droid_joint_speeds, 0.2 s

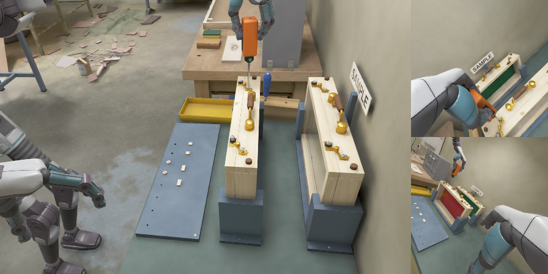R joints 73 99 -54 111 118 -33 -29, 618 -516 347, 25 15 -96, 84 46 29, 119, tips 21 -14 152, 30 130 154, 6 130 155. L joints 117 31 -78 77 69 -73 34, 919 103 436, 0 1 -100, -98 21 1, 31, tips 37 -33 152, 27 -89 154, 5 -80 153. Torso joints 475. Base. Camera 954 -828 783, -16 77 -62, 99 15 -6

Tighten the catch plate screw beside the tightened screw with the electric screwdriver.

[0.00, 0.00, 0.00, 0.00, 0.00, 0.00, 0.00, 0.00, 0.000, 0.000, 0.000, 0.000, 0.000, 0.000, 0.000, 0.000, 0.000, 0.00, 0.00, 0.00, 0.00, 0.00, 0.00, 0.00, 0.86, 0.000, 0.000, 0.000, 0.000, 0.000, 0.000, 0.000, 0.000, 0.000, 0.000, 0.000, 0.000, 0.00]
